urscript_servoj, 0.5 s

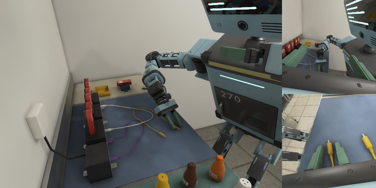R joints 85 80 -81 137 -75 42 -52, 317 -180 15, -2 73 -68, 100 3 0, 32. L joints 93 23 -11 103 -54 84 -22, 406 109 437, -30 -95 -7, -95 30 -4, 110. Torso joints 394. Base. Camera 821 298 527, -49 -75 -44, -83 56 -5
servoj([1.4880, 1.3914, -1.4187, 2.3887, -1.3109, 0.7367, -0.9088]) # right
rq_move(181) # right
servoj([1.6298, 0.4006, -0.1925, 1.8020, -0.9381, 1.4674, -0.3825]) # left
rq_move(0) # left
set_torso([0.394])
set_base([0.000, 0.000, 0.0000])

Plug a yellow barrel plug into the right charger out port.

servoj([1.4950, 1.4041, -1.4078, 2.3999, -1.3087, 0.7410, -0.8892]) # right
rq_move(253) # right
servoj([1.6327, 0.4005, -0.1924, 1.8013, -0.9378, 1.4674, -0.3813]) # left
set_base([0.000, 0.000, 0.0001])
